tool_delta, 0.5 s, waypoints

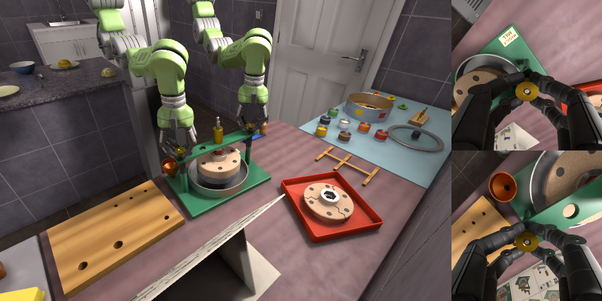R -129 403 541, -1 100 0, 100 1 6, 4, tips 19 -10 145, 18 11 145, -18 12 146, -18 -10 146. L 89 402 688, 0 100 0, 100 0 -5, 5, tips 19 11 145, 18 -10 146, -18 -12 146, -18 12 146. Base. Camera 590, 1 59 80, 100 -1 0

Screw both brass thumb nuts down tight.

R499500499500500626496t500506497i500491496m500487494r500512495 L499500500500500626495t500493497i500510496m500510496r500489496 B501500500
